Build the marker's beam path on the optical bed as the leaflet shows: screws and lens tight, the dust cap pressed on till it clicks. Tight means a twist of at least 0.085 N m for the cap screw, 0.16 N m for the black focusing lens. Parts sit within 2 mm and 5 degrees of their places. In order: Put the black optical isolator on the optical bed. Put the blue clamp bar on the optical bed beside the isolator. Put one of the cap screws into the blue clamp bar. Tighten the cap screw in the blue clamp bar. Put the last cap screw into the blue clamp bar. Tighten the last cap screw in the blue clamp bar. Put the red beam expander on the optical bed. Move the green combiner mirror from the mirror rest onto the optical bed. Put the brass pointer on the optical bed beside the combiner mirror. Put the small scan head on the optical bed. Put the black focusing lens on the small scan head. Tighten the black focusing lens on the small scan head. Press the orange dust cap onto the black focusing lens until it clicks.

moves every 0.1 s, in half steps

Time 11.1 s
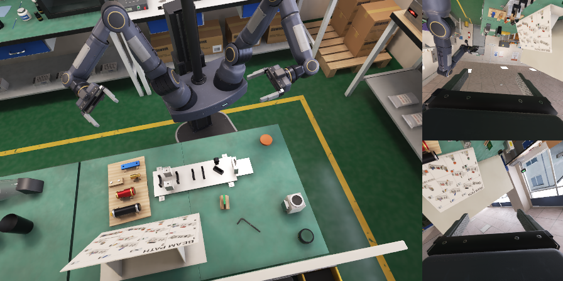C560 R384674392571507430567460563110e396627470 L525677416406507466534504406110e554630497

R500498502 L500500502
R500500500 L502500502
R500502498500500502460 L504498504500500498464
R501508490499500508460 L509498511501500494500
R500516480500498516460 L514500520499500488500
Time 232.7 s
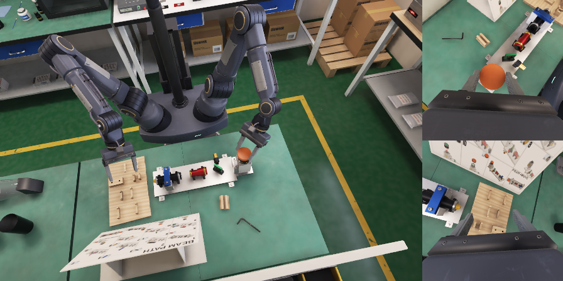C560 R392717345500584445421466449090e348633432 L514721367460582459428500570058e520626451

L503510503
L501514503
L501516503
L499516502
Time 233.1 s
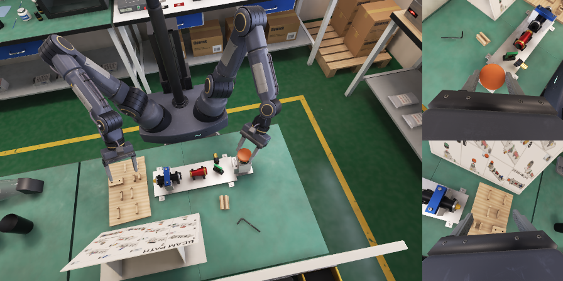C560 R392717345500584445421466449090e348633432 L515724367460581458429501570058e520626449

L499514502
L499516502
hold
hold
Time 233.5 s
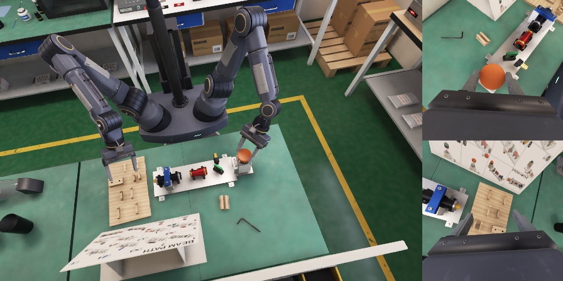C560 R392717346500584445421466449090e348633432 L514724367459581458428501570058e521626448

L499510502
L499504502
L499500502
L499496502
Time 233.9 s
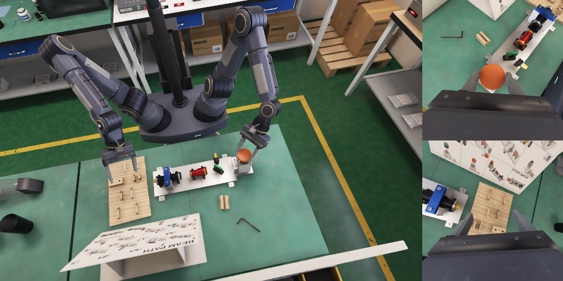C560 R392717345500584445421466449090e348633432 L514724367460581458428500570058e520627449

hold
hold
hold
L501496503500500500514
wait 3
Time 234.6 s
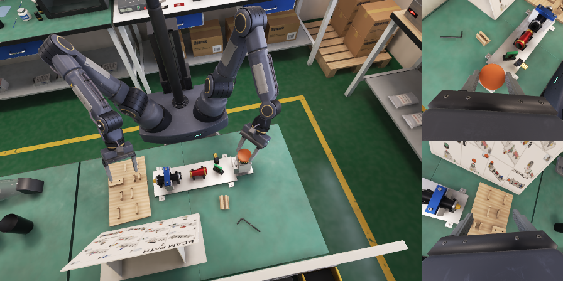C560 R392717345500584445421466449090e348633432 L514724367460581459428500570058e520626449

hold
hold
hold
L499498502
L502492505
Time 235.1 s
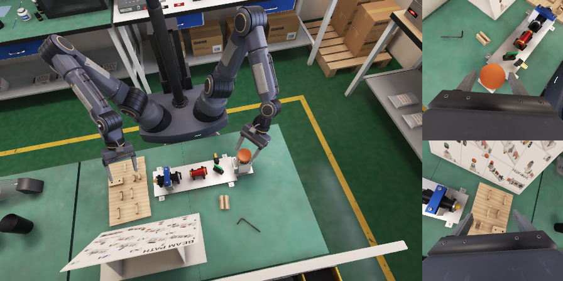C560 R392717345500584445421466449090e348633432 L515724367460581458428500570072e520626449

L507484511
L512474515
L518462521
L526448528500500500518
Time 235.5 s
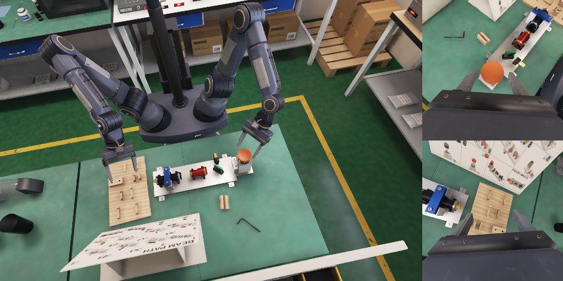C560 R392717345500584445421466449090e348633432 L517718370460581458428500570072e519626455

L531438534
L533434534
L533434534
L528442531
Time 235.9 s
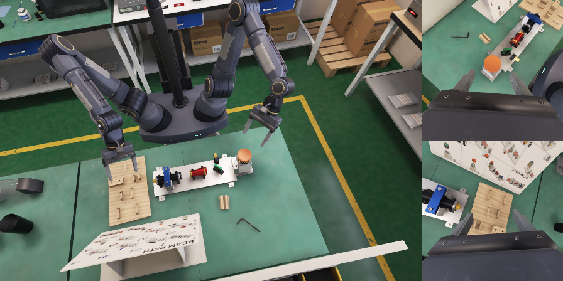C560 R392717345500584445421466449090e348633432 L524704377460581458428500570088e516627466

L519456524
L512474515
L508486507
L503494503
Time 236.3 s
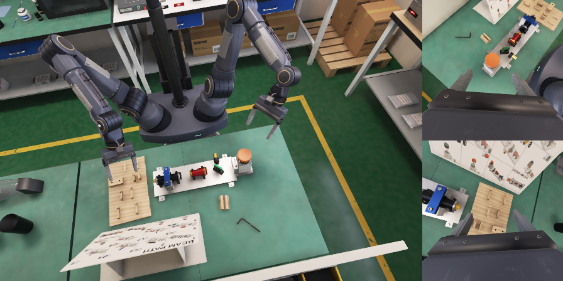C560 R392717345500584445421466449090e348633432 L528698380460581458428500570090e514627470

L499498502
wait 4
L500500500
hold
hold
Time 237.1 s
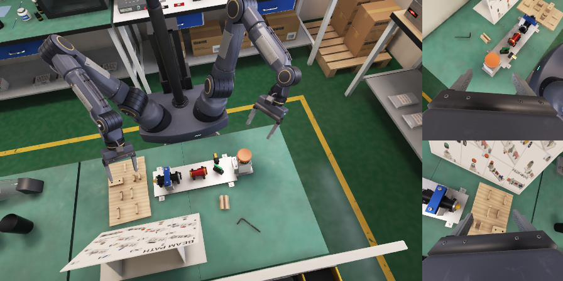C560 R392717345500584445421466449090e348633432 L528698380460582459428500570090e514627470

hold
hold
hold
hold
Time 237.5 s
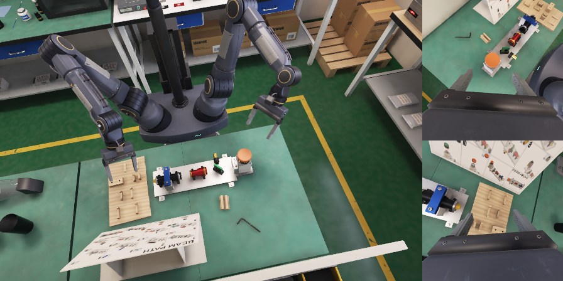C560 R392717345500584445421466449090e348633432 L528698380460581458428500570090e514627470

hold
hold
hold
hold
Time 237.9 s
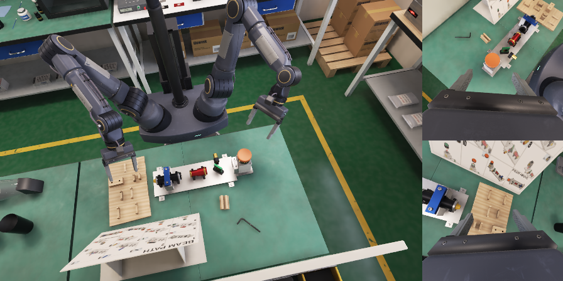C560 R392717345500584445421466449090e348633432 L528698380460581458428500570090e514627470

done
